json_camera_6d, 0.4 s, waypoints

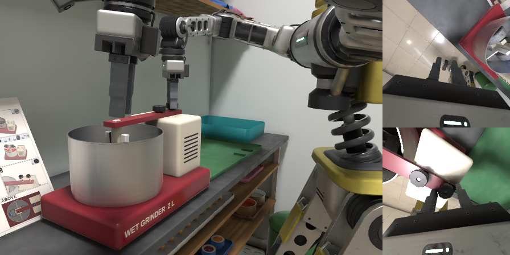R -55 -69 853, -2 98 20, -20 -20 96, 45. L -101 -29 424, -12 97 20, 3 -20 98, 25. Base. Camera 348, 3 -98 -20
{"right": {"position": [-0.055, -0.069, 0.853], "rotation": [-0.980, 0.016, -0.198, -0.197, -0.201, 0.959], "gripper": 0.045}, "left": {"position": [-0.101, -0.029, 0.424], "rotation": [-0.992, -0.124, 0.005, 0.030, -0.197, 0.980], "gripper": 0.025}, "base": [0.000, 0.000, 0.000]}

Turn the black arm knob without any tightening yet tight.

{"right": {"position": [-0.055, -0.069, 0.853], "rotation": [-0.432, 0.169, -0.886, -0.902, -0.110, 0.418], "gripper": 0.045}, "left": {"position": [-0.101, -0.030, 0.424], "rotation": [-0.992, -0.124, 0.005, 0.030, -0.197, 0.980], "gripper": 0.025}, "base": [0.000, 0.000, 0.000]}
